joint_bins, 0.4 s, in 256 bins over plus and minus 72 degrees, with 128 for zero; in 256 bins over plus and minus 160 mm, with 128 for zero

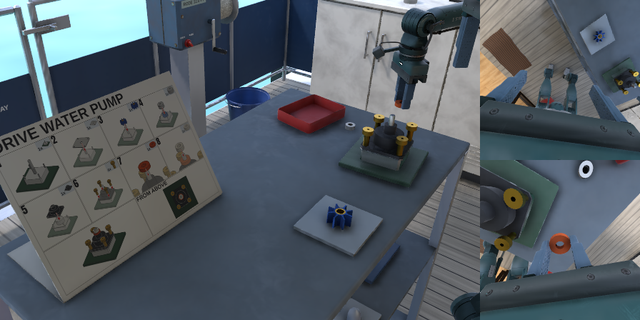R joints 76 96 -77 118 -89 88 19, 323 -445 977, 0 0 -100, 5 -100 0, 34. L joints 120 17 -83 67 -68 115 -123, 472 89 1268, 0 0 -100, 0 -100 0, 110. Torso joints 411. Base. Camera 860 672 1510, -8 -85 -53, -100 9 1

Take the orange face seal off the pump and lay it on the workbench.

120 128 109 123 117 103 199 53 128 128 128 128 128 128 128 255 127 128 128 128
